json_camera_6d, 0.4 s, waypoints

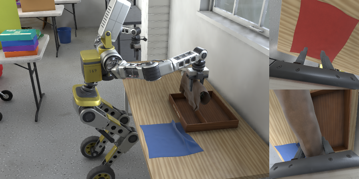R 344 -5 1499, 0 88 47, 99 -8 14, 47. L 10 -257 2109, 0 88 47, 30 45 -84, 44. Base. Camera 866, 0 -89 -47
{"right": {"position": [0.344, -0.005, 1.499], "rotation": [-0.164, -0.463, 0.871, 0.986, -0.078, 0.145], "gripper": 0.047}, "left": {"position": [0.010, -0.257, 2.109], "rotation": [0.955, -0.140, 0.261, 0.296, 0.447, -0.844], "gripper": 0.044}, "base": [0.000, 0.000, 0.000]}

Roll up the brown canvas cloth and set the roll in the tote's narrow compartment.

{"right": {"position": [0.384, -0.019, 1.503], "rotation": [-0.163, -0.461, 0.872, 0.987, -0.077, 0.143], "gripper": 0.038}, "left": {"position": [0.010, -0.257, 2.109], "rotation": [0.955, -0.146, 0.259, 0.298, 0.446, -0.844], "gripper": 0.044}, "base": [0.000, 0.000, 0.001]}
